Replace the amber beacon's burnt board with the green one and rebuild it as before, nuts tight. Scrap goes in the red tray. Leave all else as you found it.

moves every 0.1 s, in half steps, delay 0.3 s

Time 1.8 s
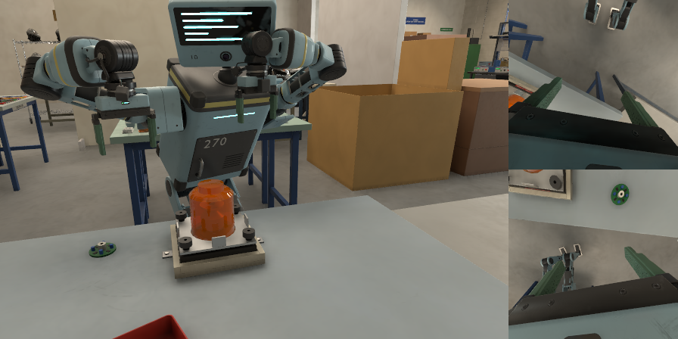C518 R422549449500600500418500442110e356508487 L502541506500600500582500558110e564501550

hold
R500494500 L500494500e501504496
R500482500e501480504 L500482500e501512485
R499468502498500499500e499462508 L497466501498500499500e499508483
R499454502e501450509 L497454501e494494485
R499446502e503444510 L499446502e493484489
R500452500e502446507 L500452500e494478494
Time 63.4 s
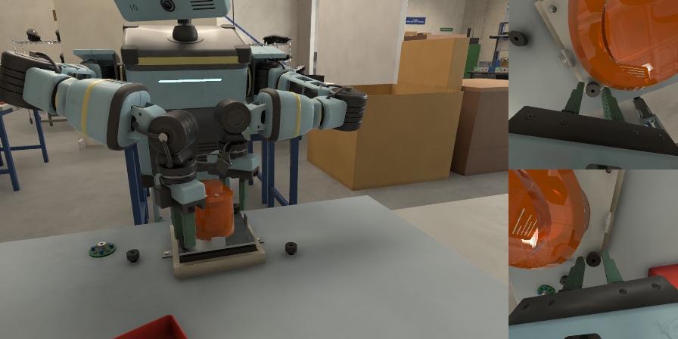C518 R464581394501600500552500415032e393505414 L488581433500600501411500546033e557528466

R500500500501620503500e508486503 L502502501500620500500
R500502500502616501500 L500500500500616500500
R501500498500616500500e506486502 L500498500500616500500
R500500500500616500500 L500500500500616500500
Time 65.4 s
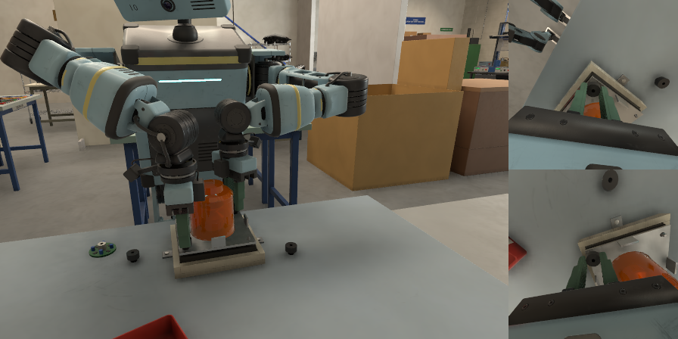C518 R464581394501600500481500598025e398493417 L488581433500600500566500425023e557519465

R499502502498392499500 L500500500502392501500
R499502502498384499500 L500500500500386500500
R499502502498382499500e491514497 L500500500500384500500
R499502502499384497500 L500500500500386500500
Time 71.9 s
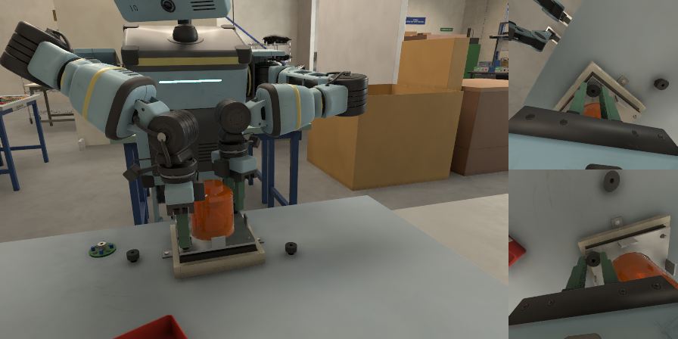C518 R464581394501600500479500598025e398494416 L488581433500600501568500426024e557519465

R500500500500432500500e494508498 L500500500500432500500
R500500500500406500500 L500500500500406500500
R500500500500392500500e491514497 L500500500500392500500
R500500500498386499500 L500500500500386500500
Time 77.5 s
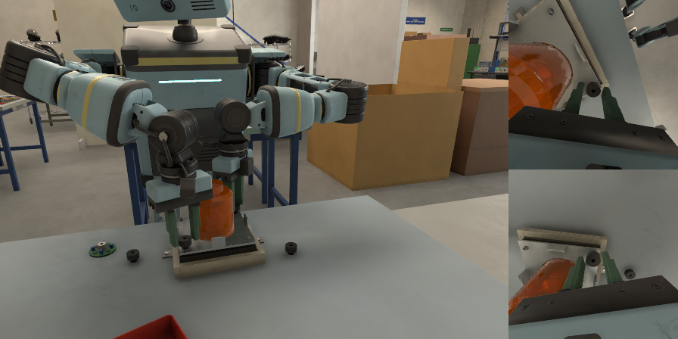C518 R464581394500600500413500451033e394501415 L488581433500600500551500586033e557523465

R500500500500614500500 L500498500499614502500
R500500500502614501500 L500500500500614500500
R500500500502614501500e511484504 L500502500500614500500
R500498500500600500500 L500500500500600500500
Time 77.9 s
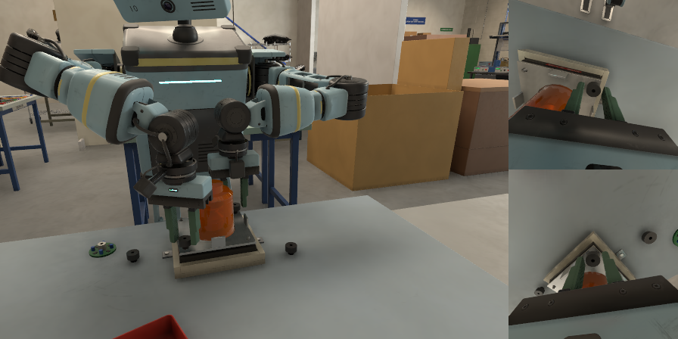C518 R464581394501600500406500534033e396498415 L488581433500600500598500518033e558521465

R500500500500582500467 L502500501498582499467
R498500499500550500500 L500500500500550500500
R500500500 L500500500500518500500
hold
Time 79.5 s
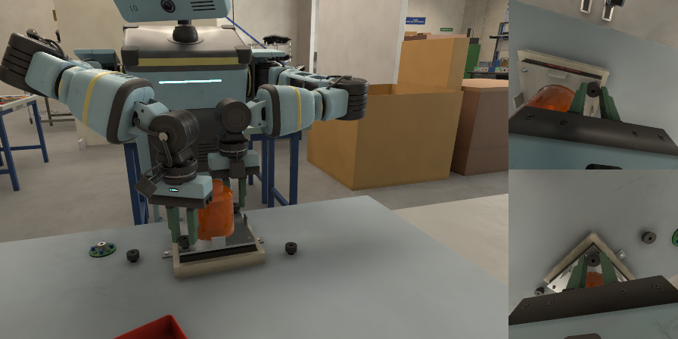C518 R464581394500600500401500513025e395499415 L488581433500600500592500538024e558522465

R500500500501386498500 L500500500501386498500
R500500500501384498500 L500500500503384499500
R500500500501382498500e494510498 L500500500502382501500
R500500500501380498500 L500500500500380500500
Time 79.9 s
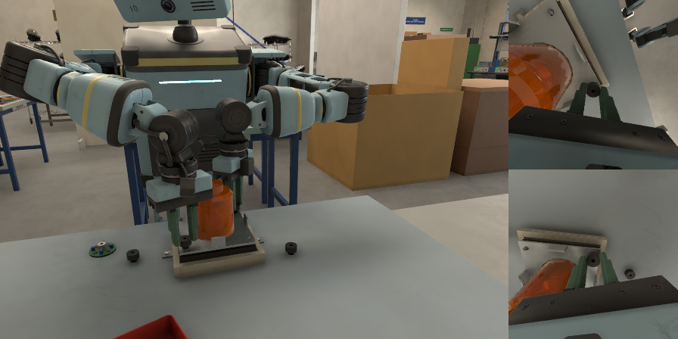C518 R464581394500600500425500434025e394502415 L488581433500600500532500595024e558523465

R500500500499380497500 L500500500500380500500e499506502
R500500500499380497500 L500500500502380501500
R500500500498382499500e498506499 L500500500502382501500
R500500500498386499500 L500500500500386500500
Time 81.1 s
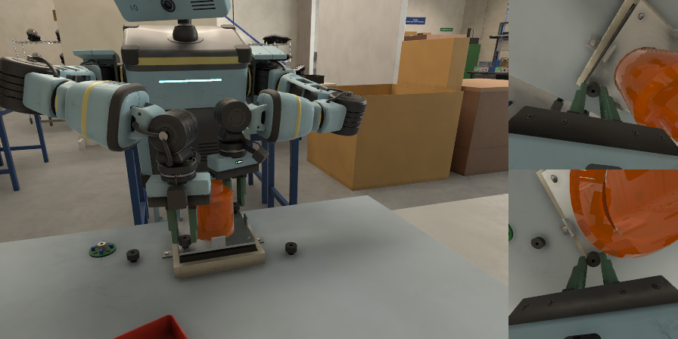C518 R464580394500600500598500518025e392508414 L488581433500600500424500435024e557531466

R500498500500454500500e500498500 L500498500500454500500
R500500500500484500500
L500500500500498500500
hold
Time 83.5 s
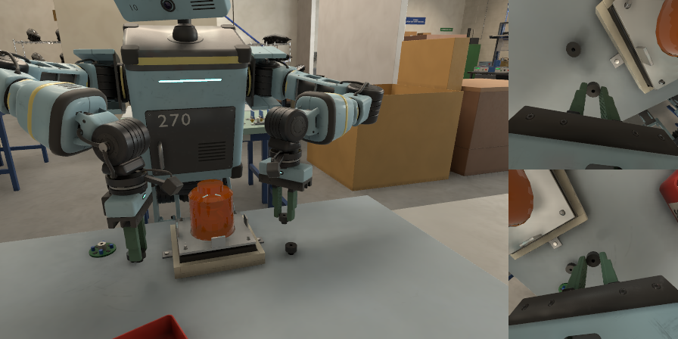C518 R443585386500600500497500400025e376505415 L518586426500600500419500559024e572527480

R500508500500500500500 L499506502
hold
R500500500
R500500500500500500512 L500500500502500501513
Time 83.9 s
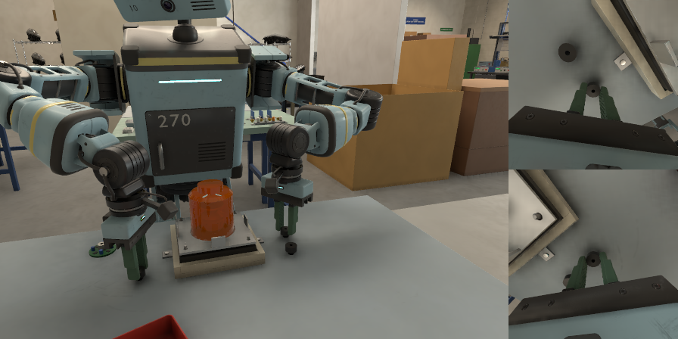C518 R442593386500600500488500401025e377510415 L518593426500600500422500563024e572530480

hold
hold
hold
hold
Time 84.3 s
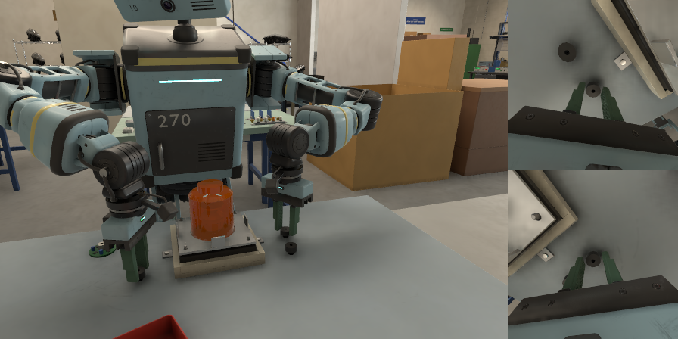C518 R442593386500600500487500401037e377510415 L518594426500600501422500563037e572530480

R500490500 L498486499
R500476500 L498466499500500500540
R489452501500504500500 L485436495500502500500
R473432504500508500500 L461412489
R453420507500514500500e448452516 L436398483500502500500
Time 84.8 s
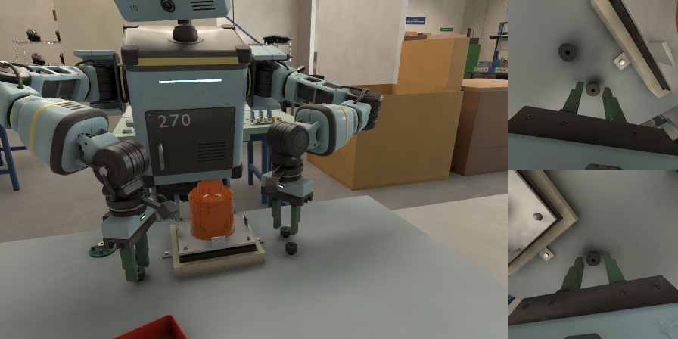C518 R443592386500600500487500401037e377509415 L518591426500600501422500563037e572530480

R431426510502520501500e433452524 L420404479500502500500
R422432512502524501500 L413406475500504500500
R422436512500524500500 L412406474501504498500e429446442
R435446510500520500500 L412404474e423440447
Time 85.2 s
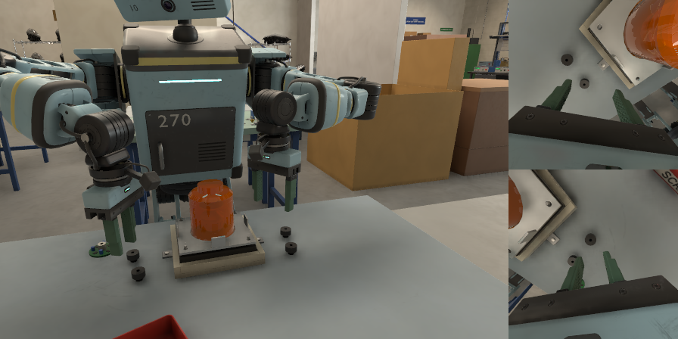C518 R435577387501600500480500402037e369502417 L508573423500600500423500564077e568523474

R455464508502514501500 L413406477500504500500e421438454
R477484505 L422430480e431436468
R492492499 L437462481e442452478
L458502488500502500500
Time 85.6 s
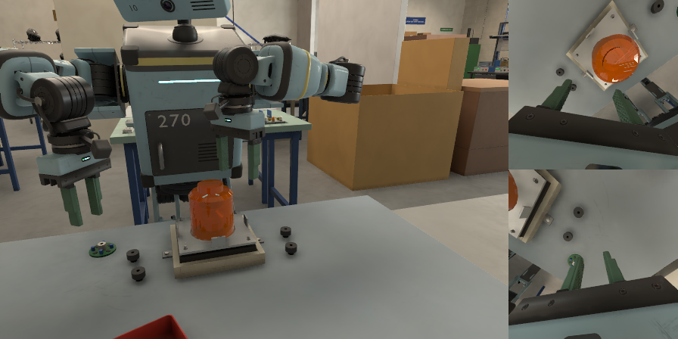C518 R420565389501600500464500407037e354495423 L489552417500600500425500566077e553512462

L481532494
L495534496
R502498501
L499502502
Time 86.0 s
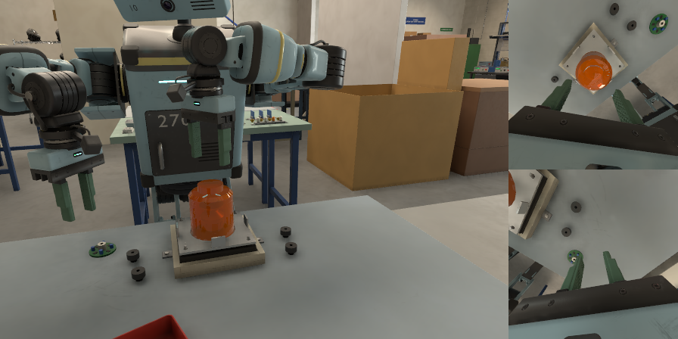C518 R418563389501600500463501407037e351494425 L477547414500600501426500567077e540503456

hold
hold
hold
hold
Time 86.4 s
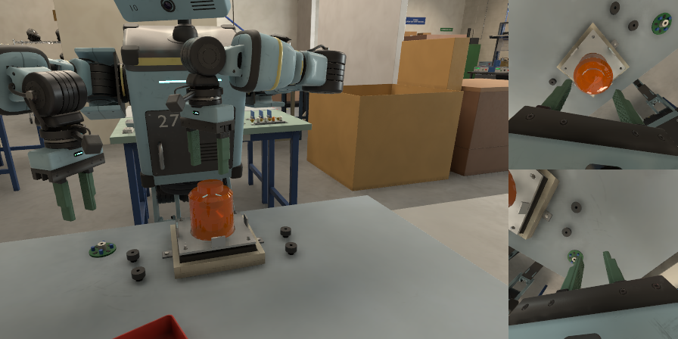C518 R418563389501600500463501407037e351494425 L477550414500600501426500567077e540505455

L502512501
L502524501
L502538501
L500544500
L500538500
L500526500
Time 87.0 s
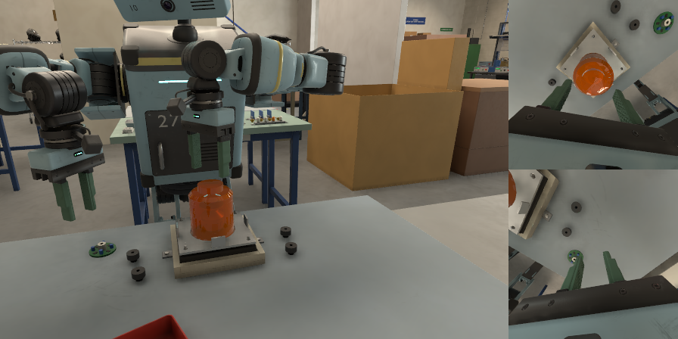C518 R418563389501600500463501407037e351494425 L477552414500600501426500567077e541507455

L500514500
hold
hold
L500500500500500500460
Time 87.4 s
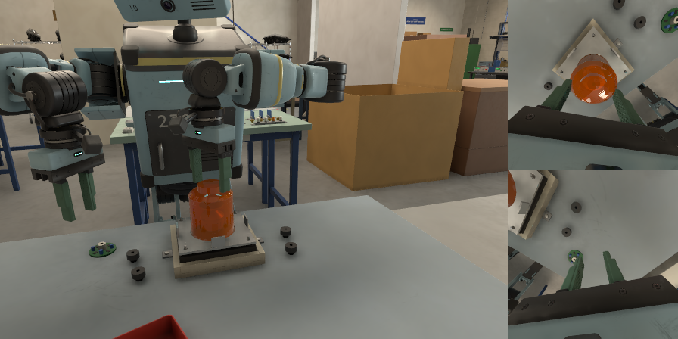C518 R418563389501600500463501407037e351494425 L477560414500600501426500567077e541511455

L500500500500500500460
L500500500500500500460
L500500500500500500460
L500500500500500500490
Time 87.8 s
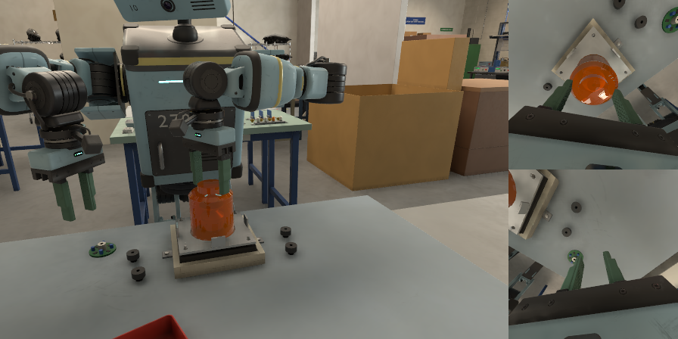C518 R418563389501600500463501407037e351494425 L477561414500600501426500567067e541511455

L500500500500500500490
L500500500500500500490
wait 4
L500480500
L500454500
L500420500
L500398500
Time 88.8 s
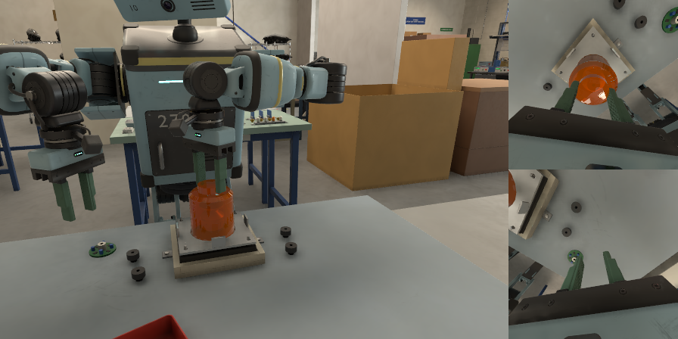C518 R418563389501600500463501407037e351494425 L477561414500600501426500567052e541511455

L502390501
L509402503e498428512
L535438510e528442524
L566480516
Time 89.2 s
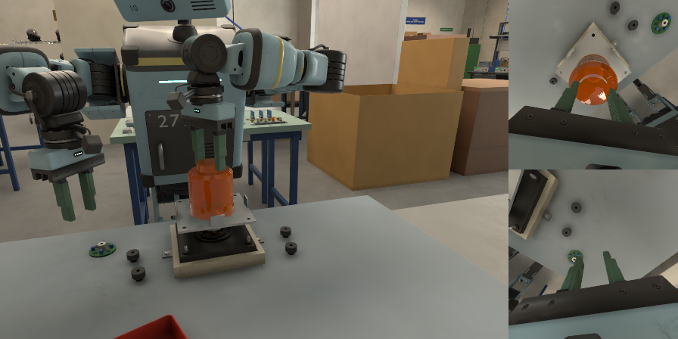C518 R418563389501600500463501407037e351494425 L477546414500600501426500567052e540503455

L593518525
L607540528
L612550530
L612550532
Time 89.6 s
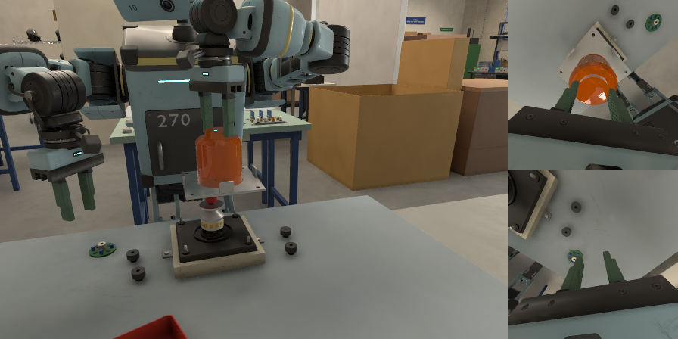C518 R418563389501600500463501407037e351494425 L484532416500600500426500567052e545493460

L612548532
L612548532
L612550530e570526581
L612550530e561524582
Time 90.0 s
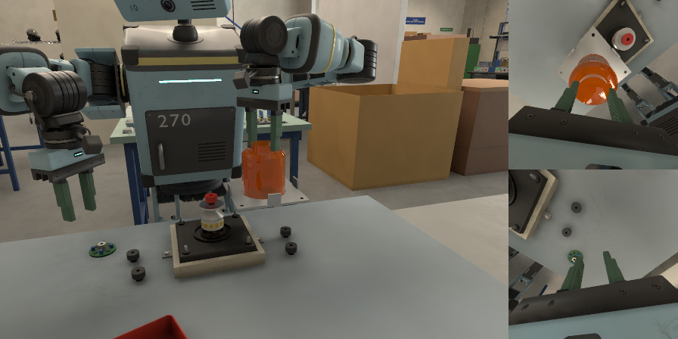C518 R418563389501600500463501407037e351494425 L508543423500600500426500567052e565501472

L606550530e551526579
L592550527e538524568
L557556517e523524544
L523558506e510530520
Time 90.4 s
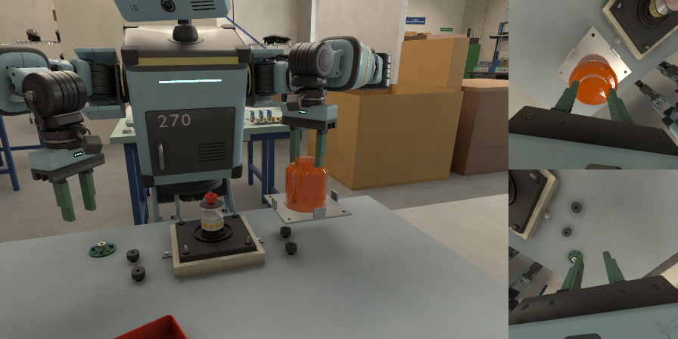C518 R418563389501600500463501407037e351494425 L532554430500600500426500567052e580508489

L504548501500500500500
L500528500
L498510499
L498502499
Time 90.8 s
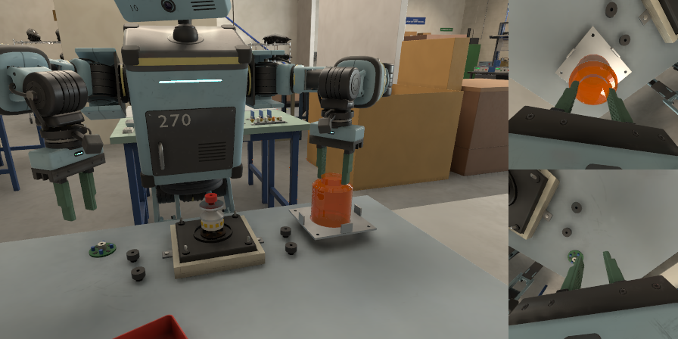C518 R418563389501600500463501407037e351494425 L546566434500600500426500567052e586514499

hold
hold
L500502500500500500525
hold
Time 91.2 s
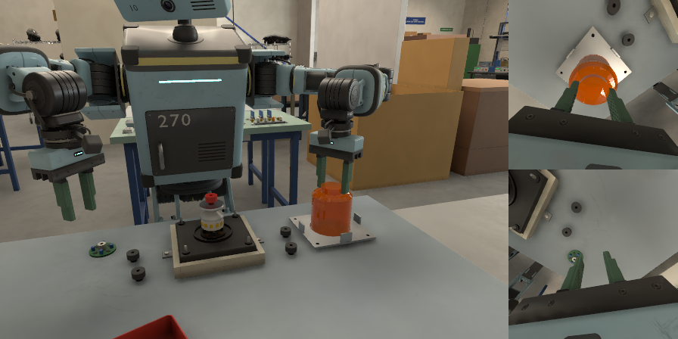C518 R418563389501600500463501407037e351494425 L546570434500600500426500567052e585515499

hold
hold
L500488500
L500468500
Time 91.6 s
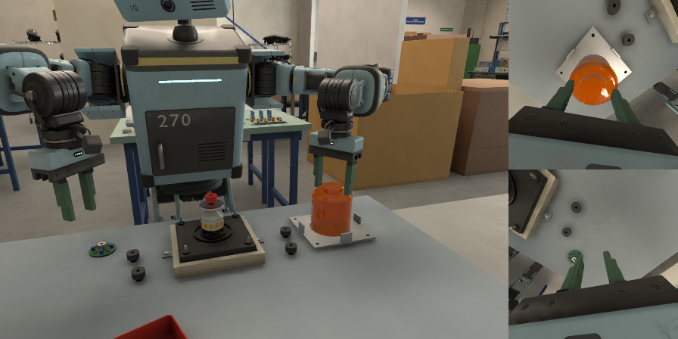C518 R418563389501600500463501407037e351494425 L546570434500600501426500567075e585516499

L486452497500518500460
L463446490500548500460
L438458483500580500460
L421478477500600500500
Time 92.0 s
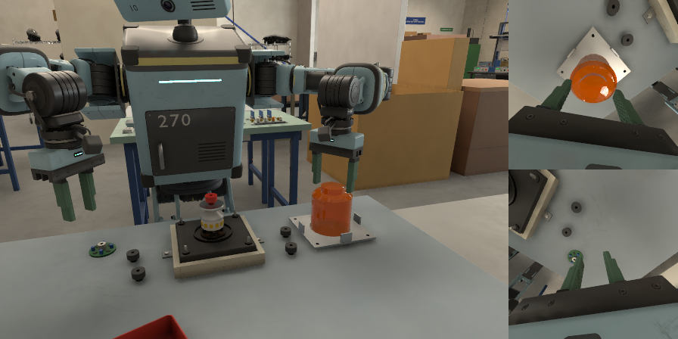C518 R418563389501600500463501407037e351494425 L546567434500600501426500567077e585515499

L413494477500612500500e460494436
L411498476500616500500e456492437
L411496476500616500500
L411496476500616500500
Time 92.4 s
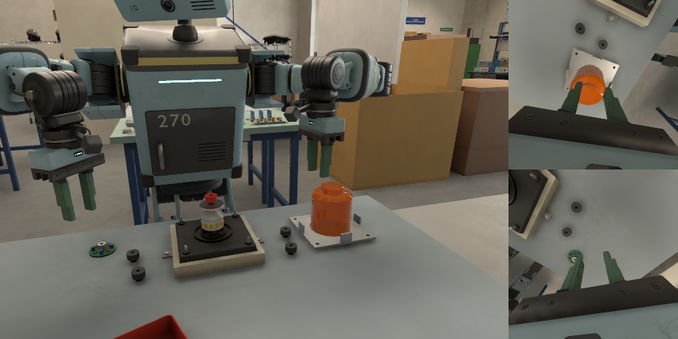C518 R418563389500600500463501407037e351494425 L534559430500600500470500596036e581512490

L409498476499616502500
L411498476499616502500
L411496476500618500500
L411496476500616500500e433492450
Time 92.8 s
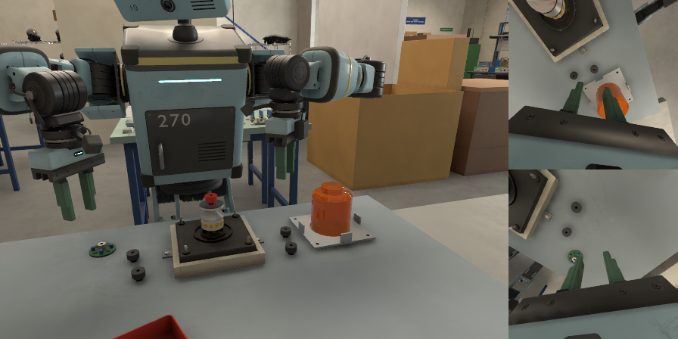C518 R418563389500600500463501407037e351494425 L515558425501600501554499584036e571511476

L411496476499614502500
L411496476499616502500
L422498480498604499500
L440498484498578499500
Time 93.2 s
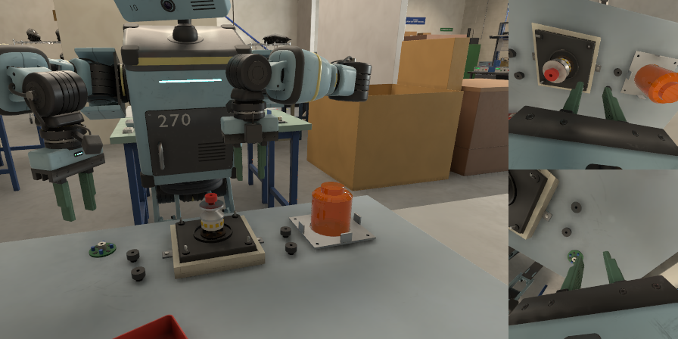C518 R418563389500600500463501407037e351494425 L496558419500600501599499513036e557511464

L465498490499548502500
L487498496499520502500
hold
hold
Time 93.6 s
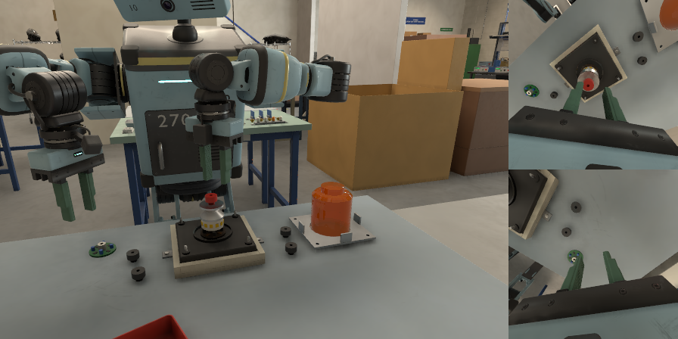C518 R418563389501600500463501407037e351494425 L479557414501600501582500443036e543510456

L500500500
hold
hold
L500512500
L498522499
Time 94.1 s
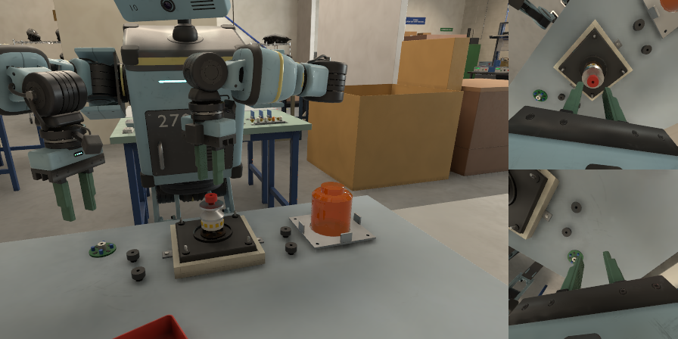C518 R418563389501600500463501407037e351494425 L477557414500600500577500436036e541510455

L498534499
L498540499
L500536500
L500524500
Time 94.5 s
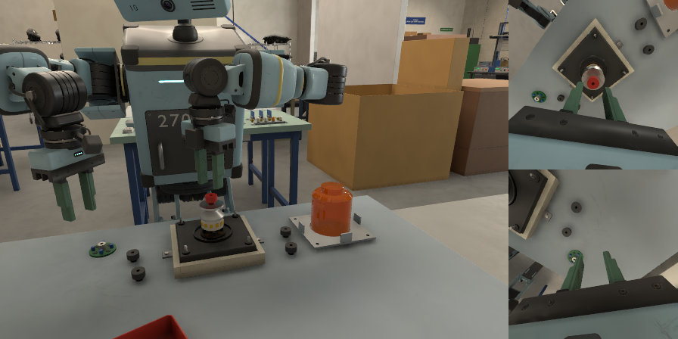C518 R418563389501600500463501407037e351494425 L477560414500600500577500436036e541512455

L500514500
L500504500500500500464
L500500500
hold
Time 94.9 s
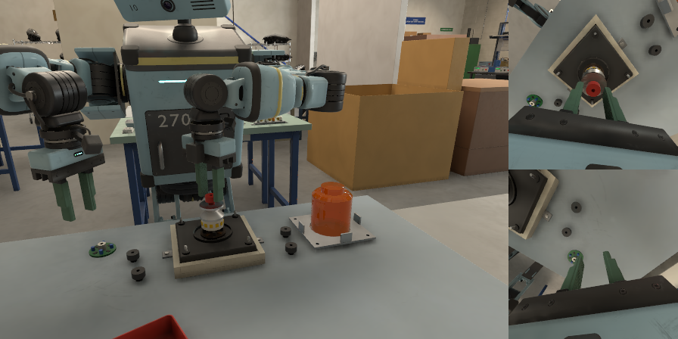C518 R418563389501600500463501407037e351494425 L477566414500600500577500436036e541515455

hold
L500500500500496500500
L500500500500470500500
L500500500500438500500
